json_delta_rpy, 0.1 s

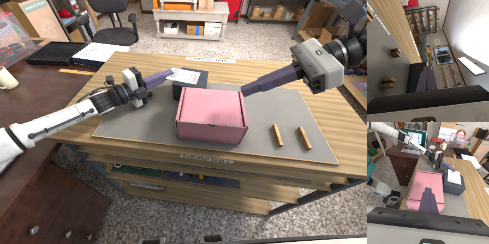R 458 -188 158, 14 81 -58, 98 -18 -1, 0. L 659 20 86, 58 -81 0, 0 0 100, 0. Base. Head -3 50. Camera 147 -4 414, 64 -4 -77, -6 -100 0

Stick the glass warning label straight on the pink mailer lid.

{"left": {"position": {"x": -1.1, "y": -0.3, "z": 11.4}}}
